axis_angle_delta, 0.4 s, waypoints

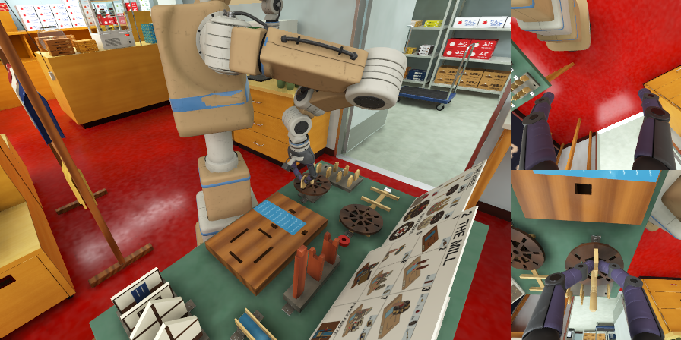R 252 -207 100, 22 13 -97, -50 86 0, 0, tips 0 -9 145, 0 8 146. L 318 316 363, 0 0 -100, -1 100 0, 126, tips 0 75 146, 0 -74 147. Base. Camera -70 -834 597, 20 81 -55, 96 -27 -4

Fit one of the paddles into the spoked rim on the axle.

right position: 0.0 -0.1 -0.8; rotation: 0.05 0.30 0.95 0.1; gripper: 0.1; thumb: 0.0 1.3 -0.6; index: 0.0 -2.0 -1.0
left position: 0.0 0.0 0.0
base: 0.0 0.0 0.0
